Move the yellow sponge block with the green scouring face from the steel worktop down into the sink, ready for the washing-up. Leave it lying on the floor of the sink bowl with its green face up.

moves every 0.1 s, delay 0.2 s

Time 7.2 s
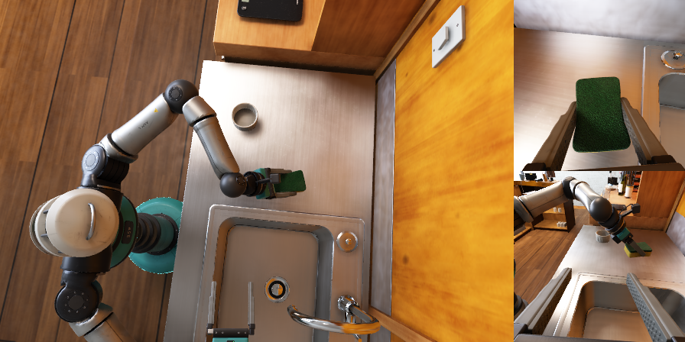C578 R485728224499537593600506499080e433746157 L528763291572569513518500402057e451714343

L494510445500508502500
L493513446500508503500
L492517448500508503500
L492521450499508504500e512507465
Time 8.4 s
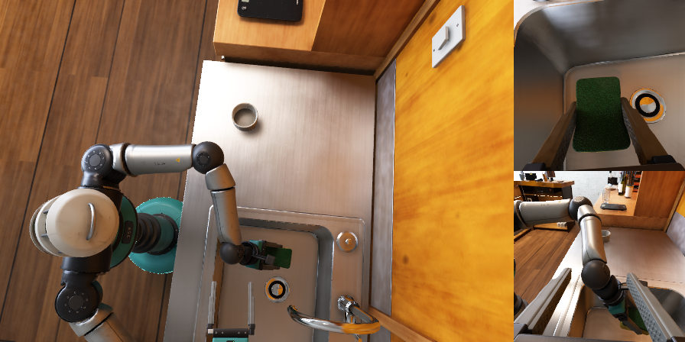C578 R485728224499537593600506499080e433746157 L520795237560579491485500401057e467726305

L501544499e500525492
L502536499e499522492
L502527500
L501519500
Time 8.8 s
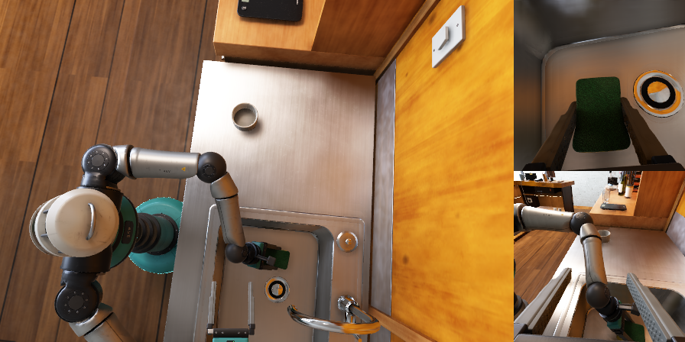C578 R485728224498537593600506499080e433746157 L520818235557581488479500402057e468738300

L501509500
hold
hold
L500501500500500501523
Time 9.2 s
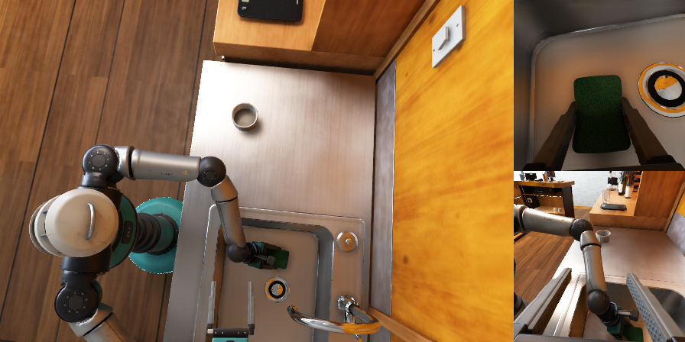C578 R485728224499537593600506499080e433746157 L520825235557581488479500402057e467744299

hold
hold
hold
hold
hold
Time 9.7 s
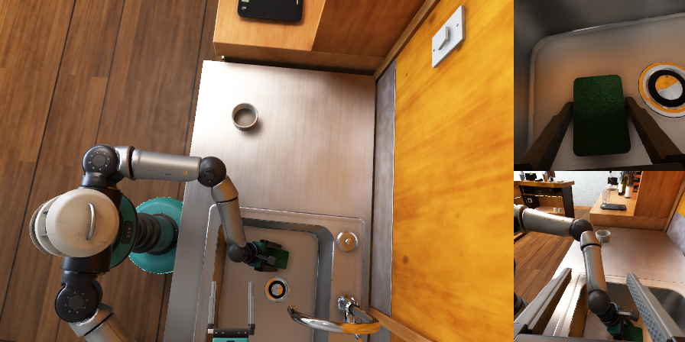C578 R485728224498537593600506499080e433746157 L520825235557582488479499402079e467744299

L500498501
L496487502
L492473503
L489460503500499498500
L488453503499499495500
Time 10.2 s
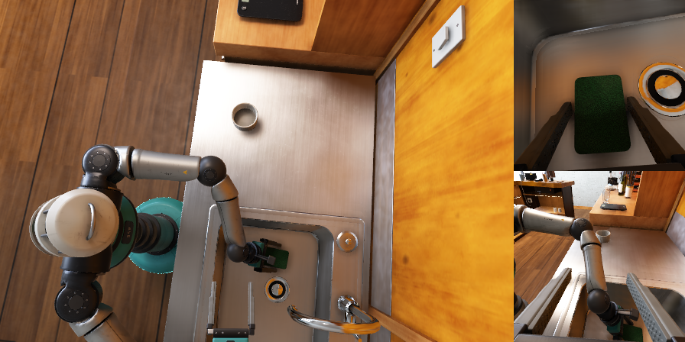C578 R485728224498537593600506499080e433746157 L520825235556582488479500402080e467743300

L488449503499500493500e499469513
L488449503499500492500e497467513
L488448503498500490500e496471510
L488450503498500489500e495474510
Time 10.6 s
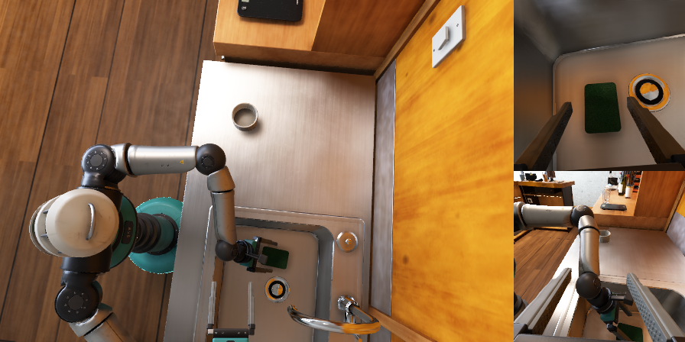C578 R485728224498537593600506499080e433746157 L514804236562578487480499402080e468731306

L490452503498500489500
L491459502499500490500
L495475501499500494500
hold
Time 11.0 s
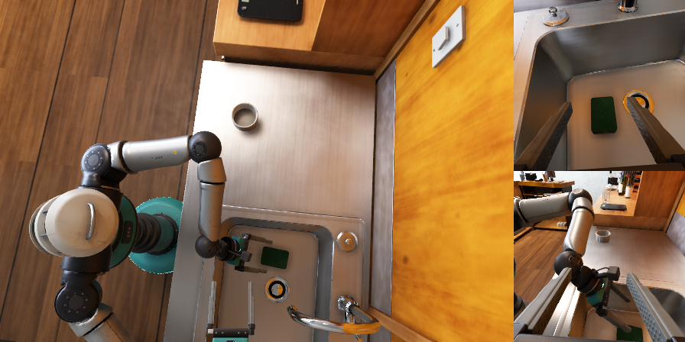C578 R485728224498537593600506499080e433746157 L509782238573567484480499402080e466720310

hold
hold
hold
hold
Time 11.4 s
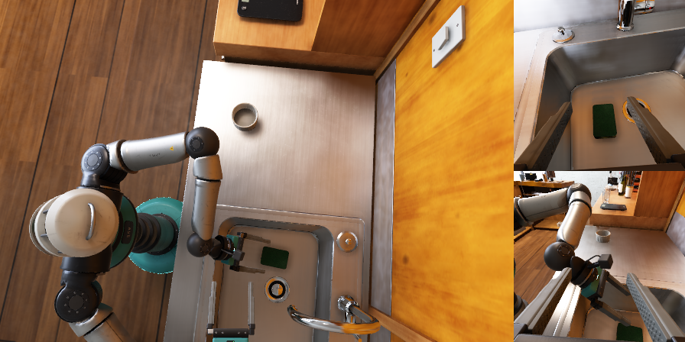C578 R485728224498537593600506499080e433746157 L508776238576562484480499402080e465717312

hold
hold
hold
hold
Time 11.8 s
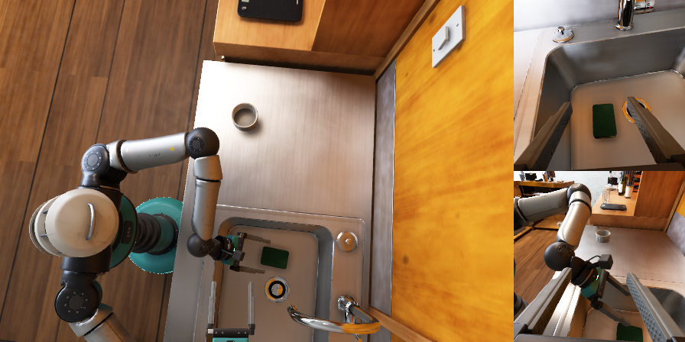C578 R485728224498537593600506499080e433746157 L508776238576563484480500402080e465717312

hold
hold
hold
hold
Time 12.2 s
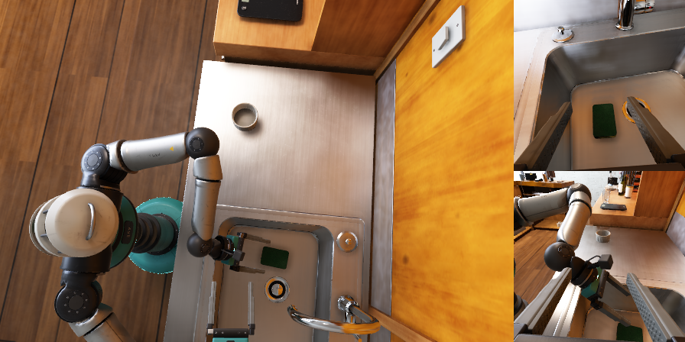C578 R485728224498537593600506499080e433746157 L508776238576563484480500402080e465717312

done
